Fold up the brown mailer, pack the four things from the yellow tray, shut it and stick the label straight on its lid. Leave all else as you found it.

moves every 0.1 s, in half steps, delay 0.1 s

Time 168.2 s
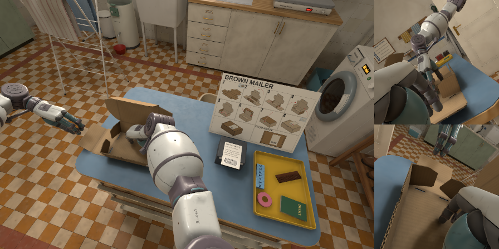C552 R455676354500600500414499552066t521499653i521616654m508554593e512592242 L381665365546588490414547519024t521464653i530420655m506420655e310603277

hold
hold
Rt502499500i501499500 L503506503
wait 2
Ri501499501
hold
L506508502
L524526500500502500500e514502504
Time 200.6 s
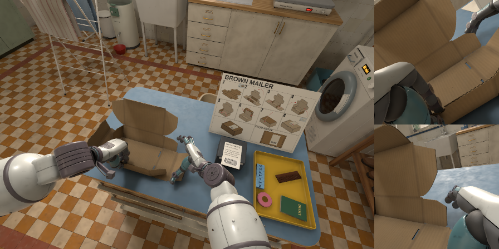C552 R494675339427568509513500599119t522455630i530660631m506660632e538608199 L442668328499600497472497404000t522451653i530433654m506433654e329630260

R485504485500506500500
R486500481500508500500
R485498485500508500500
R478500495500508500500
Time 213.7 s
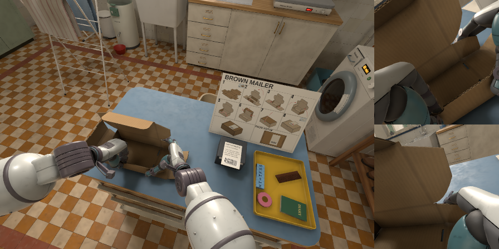C552 R476672340427565520532507594119t521470642i530645644m505641649e543598202 L442668328499600497472497404000t520451653i527433654m506433654e328630260

Rt501499498
Rt501497498i500500501
Rt502497498i500499501 L500500500
Rt503498499
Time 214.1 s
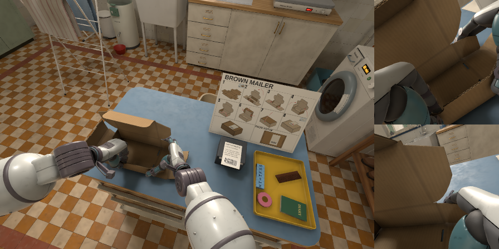C552 R476672340427565520532507594119t520472642i530646643m505641648e543598202 L442668328499600497472497404000t520451653i527433654m506433654e328630260

hold
hold
R500500504t501495498i499499501 Lt503480493i502516493m500505498
R501500507t501494498 Lt501492497i501507497m500502499
R501502507t501494498 Lt500501500i499500500m500499500
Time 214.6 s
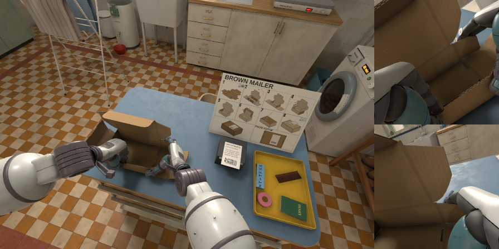C552 R476672340427565520532507594119t522472643i530645643m505641648e543598203 L442668328499600497472497404000t520451653i527433654m506433654e328630260

R501502503t500497498 L501498498i499500500
L502486496i500499500m500499500
L498472495502500501500t500500499m500499500
Rt501500499 L483448488514500497500t500502500i500498500m500498500
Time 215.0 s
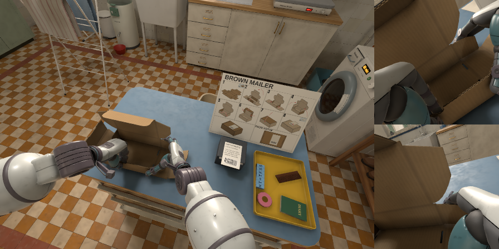C552 R476672341427565520532507594119t521468641i529644644m505641648e543598203 L442667328499600496472496404001t520453653i526431655m506432654e329630260

Ri500499500 L460436481523504492500t500506500i500494499m500494500
Rt500496498 L421448477523528488500t501510501i501488500m500491500e388512441
Rt499494497 L383472478514554487500t501511501i502488500m500489501e353516406
L365494481509568489500t501512500i502490500m500489500e342504392
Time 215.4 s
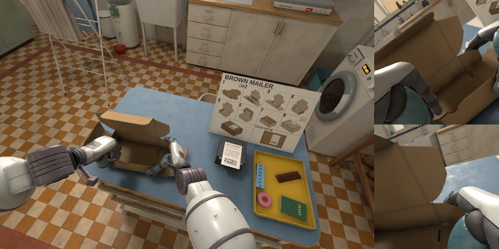C552 R477672341427565520532507594119t523473643i529644644m505641648e543598203 L435656325504600509465510407013t520458653i527424654m506425654e316630256

Rt499493497i501500500 L367496486507570488500m500492500e353480408
L387500499506562487500i501497500e369450445
L407508514502554486500e387428484
L417510525500548485500e418436497
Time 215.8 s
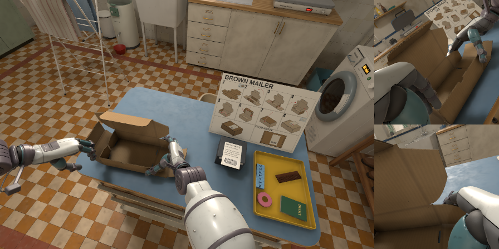C552 R476671341427565520532507594119t522468641i530644644m505641648e543598203 L409654322517598511428519434035t521470653i529414654m506414654e287626238

Rt500500499i499500500 L421514538498544484500e459470493
L428518545497542481500e497500497
Rt500501500i500501499m500498500 L435518555497542481500e520508515
Rt500499500 L443520560497542481500
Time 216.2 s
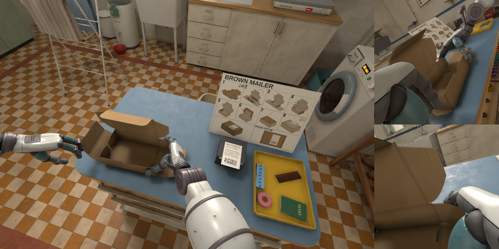C552 R476672341427565520532507594119t522471642i530644643m505641648e543598203 L394657328529596504413528460036t521470653i529414654m506414654e277619237

Rt500500501i500499501m500504497 L456524572499544478500
Rt500500501 L468530580500546476500
Ri500499501 L493528582502544475500
Rt500499499 L531526579507538475500
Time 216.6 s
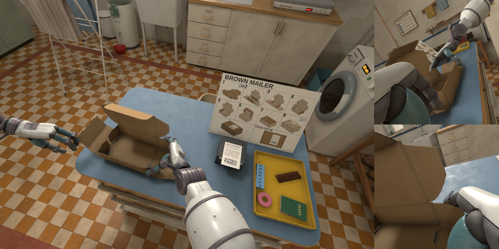C552 R476672341427565520533507594119t522471643i530644644m505643646e543598203 L385661341543590492410542488036t521470653i529414654m506414654e288621247

Ri500501500 L558522569510528478500
Rt500499499m500501499 L559518556509522484500
L538512538506514492500
L518504519
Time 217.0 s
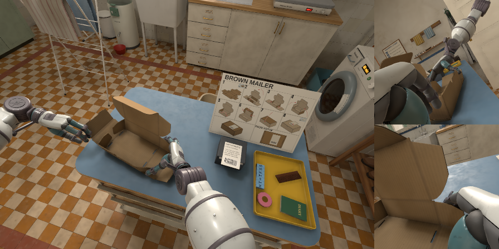C552 R476672341427565520533507594119t522470642i530645644m505645645e543598203 L393666356555582486418556510036t521470653i529414654m506414654e313620265

hold
Rt500501500i500499500 L498500499
Rm500492505
Rt500501501m500499501
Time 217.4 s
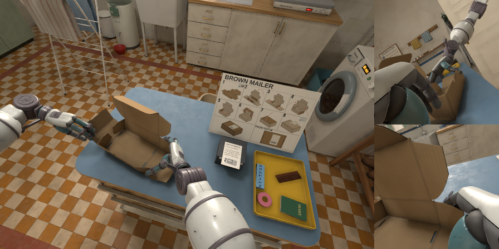C552 R476672341427565520532507594119t522470642i530644644m505646644e543598203 L396666358556582486419557513036t521470653i529414654m506414654e318618268

hold
R502500501t500499500
Ri500501500m500495504 L501500498
Rm500501499
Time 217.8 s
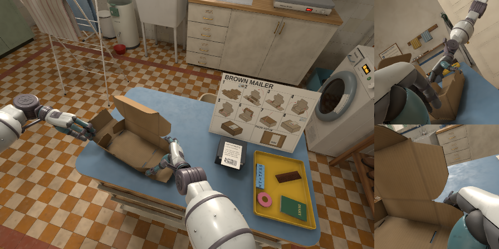C552 R476672341427565520532507594119t522471643i530644644m505644646e543598203 L396666358555582486419557513036t521470653i529414654m506414654e318618268

hold
hold
R500502500 L500482509498514519500t500504500i500496500m500496500
L503462514497524538500
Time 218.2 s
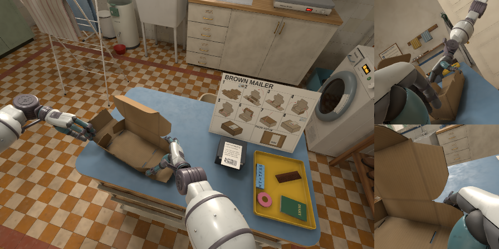C552 R477672341427565520532507594119t522470642i530645644m505645645e543598203 L396666358555582486419557513036t521470653i529414654m506414654e318619268

Rm500493505 L505444518509520541500
Rm501500500 L504458506521510533500
Rm500502499 L502474501519504517500
R498496499500500500500m500504497
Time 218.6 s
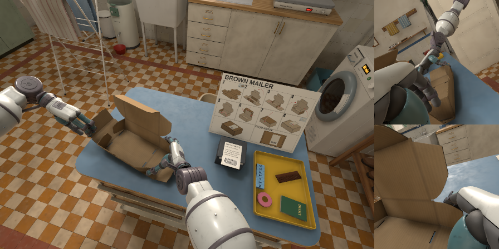C552 R477672341427565520532508594119t522470642i530645644m506642647e543598203 L396659360532594486410534526044t521474653i529410654m506410654e318609276

hold
R501502503 L502502501
L501500503t500498500i500501500m500501500
L494494508503506497500t500495500i500504500m500505500
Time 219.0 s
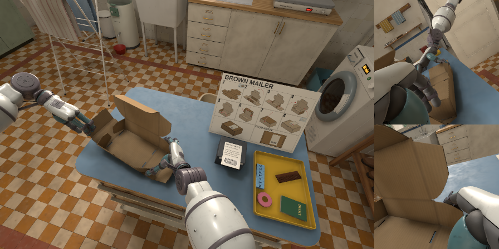C552 R476672341427565520532508594119t522470642i530645644m506645645e543598203 L395657360530595489409531527044t521474653i529410654m506410654e316609275

L491490516504512495500
L503492529506516496500t500496500i500504500m500505500
L519498541505518498500t500497500i500504500m500505500
L528502545505516498500t500497500i500504500
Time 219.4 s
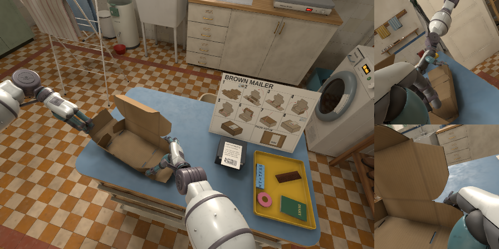C552 R476672341427565520532507594119t522470642i530645644m506646644e543598203 L395656363531594490412533534034t521469653i529414654m506415654e320606279

L528500541504510500500t500497500i500503500
L518500529t501496499i500503499m500501499
L508498517501502503500t500501500i501500500m500500501
L503498508t500499500m500501500
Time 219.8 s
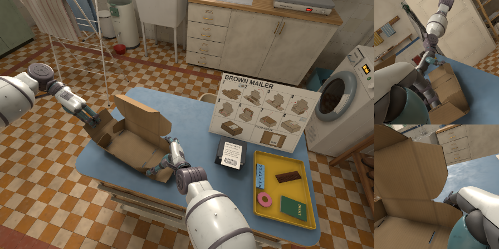C552 R477672341426565520532508594119t522470642i530645644m506646644e543598203 L400656372532594490416533542026t522465653i529419654m506419654e335597288

Lt500494499i500504499m500502499
Lt500501501i500499501m500500499
Lt500499500i499500500m500500501
Lt500502501i500498501
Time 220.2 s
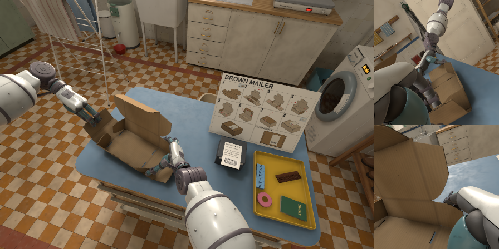C552 R476672341427565520532508594119t522470642i530645644m506646644e543598203 L400656373531594489416533543022t522462652i530421654m506420654e337595289

Lt500497500i500503500m500504500
Lt500496500i500504500m500506499
Lt500496500i500505500m500505500
Lt500496500i500504500m500505500
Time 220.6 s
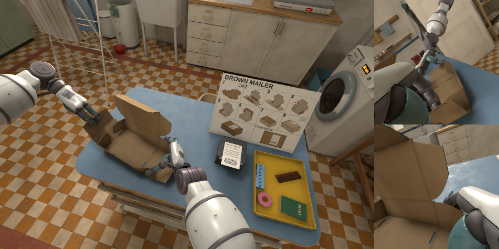C552 R476672341427565520532508594119t522470642i530645644m506646644e543598203 L400656373531594490416532543018t522461653i530422654m506424654e337595289

Lt500497500i500505500m500505500
Lt500497500i500505500m500505500
Lt500497500i500505500m500505500
Lt500496500i500505500m500505500
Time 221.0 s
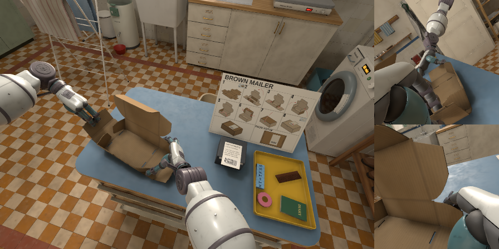C552 R477672341427565520532508594119t522470642i530645644m506646644e543598203 L400656373531594490416532543009t522458653i530427655m506429655e337595289

Lt500496500i500505500m500505500
Lt499496500i500505500
Lt500496499i500503499m500502499
Lt501486495i500508496m500505497
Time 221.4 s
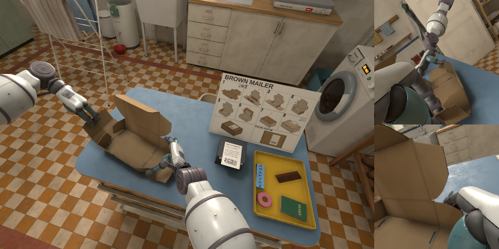C552 R477672341427565520532508594119t522470642i530645644m506646644e543598203 L400656373531594490416532543001t522455653i530433655m506433655e337595289

Lt503477491i499513494m501508495
Lt503477490i499513494m501509495
Lt503477491i499514494m501510495
hold
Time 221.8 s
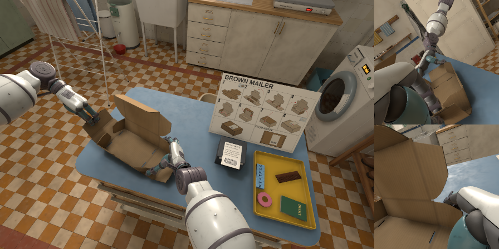C552 R477672341426565520532508594119t522470642i530645644m506646644e543598203 L400656373531594490416533543000t522452652i529435654m506433654e337595289

hold
Lt503477491
hold
Rt499499499i500502498m500502499 L502498496501498503500
R502500501 L506496485504496506500
Ri500502499 L513492471507492509500e436538468
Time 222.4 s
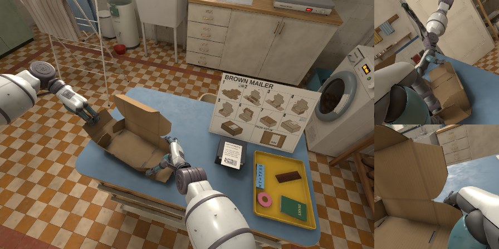C552 R477672341426565520532508594119t521470642i530646643m506647644e543598203 L401656372530595490415531542000t521452652i528435654m506433654e337596288

R502498501500498500500 L518488458509488515500e422542460
R502498501 L525484448510486517500
L532486442509484519500
R503502499502500501500t501499500i500499500 L536486442509484519500
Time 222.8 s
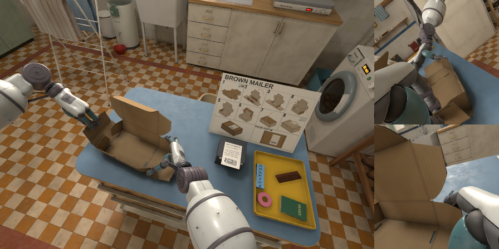C552 R477672341426565519532508595119t521470642i530647642m506647644e543598204 L404654365521598498410520538000t521452652i528435654m506433654e323603281

R503500499502498501500 L538486447507484518500
L535490454506486516500
R501500498 L527492464505488513500
L519496476503492508500
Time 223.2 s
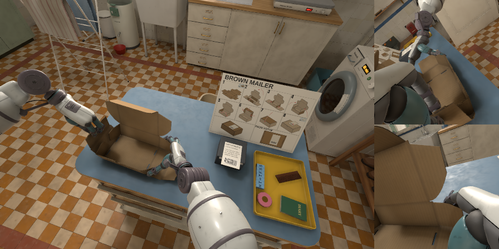C552 R477672341426564519531507595119t521469642i530647642m506647644e543598203 L411651353505600506404503527000t521452652i528435654m506433655e314607276

L509498489
hold
hold
Ri500500501
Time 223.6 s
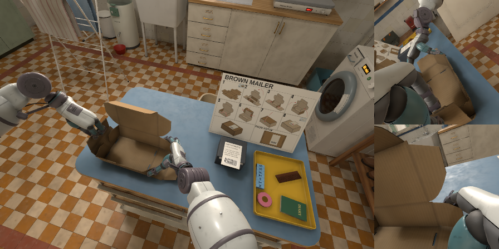C552 R478672341426564519531507595119t521469641i530647642m506647644e543598203 L412650351502600507403500525000t521452652i528435654m506433655e313607275

hold
R498500499
hold
Ri500499500
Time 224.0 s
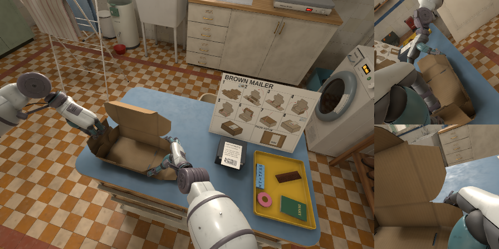C552 R477672341426564519531507595119t521469642i530648643m506647644e543598203 L412650351502600507403501525000t521452652i528435654m506433655e313607275

R499500502
Ri500499500
Ri500499500 Lm501511494
R500500500t500499499i500500499m500501499
R501504494500506500500t500495497i500505496m500505496 L503502499
R497508488500514500500t500492491i500509492m500507494e504512480 L505502498
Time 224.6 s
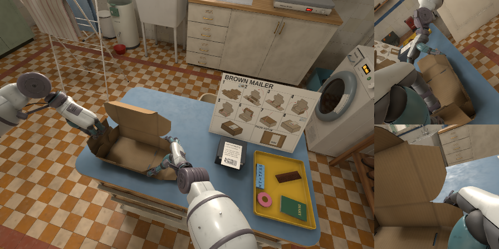C552 R477672341426564519531507595119t521469642i530646642m506648643e543598203 L412650351502600507403501525000t521452652i528435654m507433655e313607275

R491510485500516500500t500495491i500508492e494538465 L508504497
R486508487500516500500t501500495i500504497e481558459 L510504498
R485504495501514498500e476558466
R481504498501512498500t503497498i499500500m500499501e474552474
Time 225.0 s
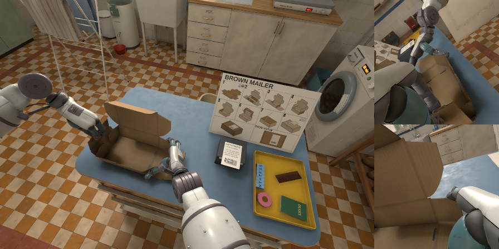C552 R476673338428564526540507592119t519464635i530656634m506654638e542604197 L414651350502600507403501525000t521452652i528435654m507433655e314608275

R480504500500510500500t502498499i500497501m500498501e476544481
R481502505500508500500m500498501e479534489
R482500507t502501502m500498501
R482500505500502500500
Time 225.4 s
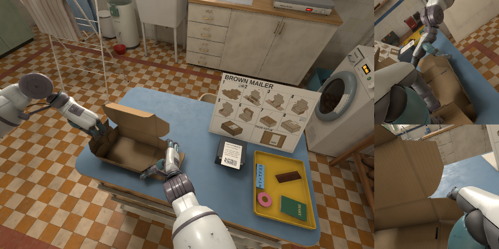C552 R473674338430565531546507589119t519463634i530654635m506653638e538612193 L414651350502600507403501525000t521452652i528435654m507433655e314608276

R489500504t502502502
Ri500499501m500498501 Li501514494m500513493
hold
hold
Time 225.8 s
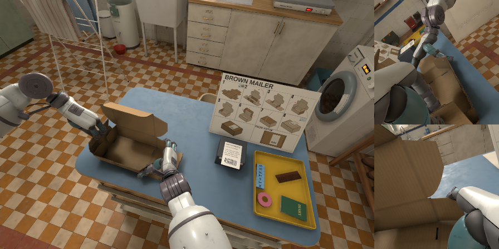C552 R471674339430564532546507588119t520464636i530654635m506651639e536614193 L414650350502600507403500525000t521451652i529434654m507432655e314608276

R496498505500500500500
R496498505500498500500t502502501i500499501 Li499513495
R495496507
R496496505500498500500
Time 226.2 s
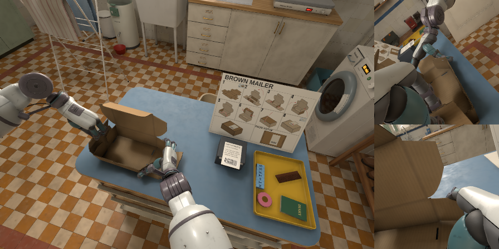C552 R471673339430564531546507589119t520464636i530654635m506650640e536613194 L414650350502600507403500525000t521451652i530434654m506432655e314608276

R493496506500498500500
R496496505500498500500
R496498505498496499500
R496498505 Lt504478491
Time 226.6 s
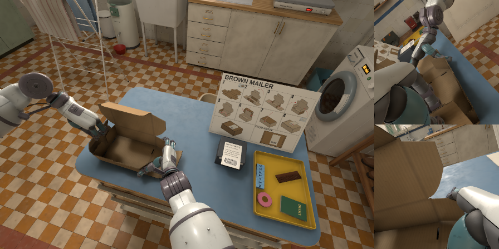C552 R470672340429564530544506589119t520465637i530654636m506650640e537612195 L414650350502600507403500525000t521451652i530434654m506432655e314608276

Ri500499501
R497500503500500500500
hold
hold
hold
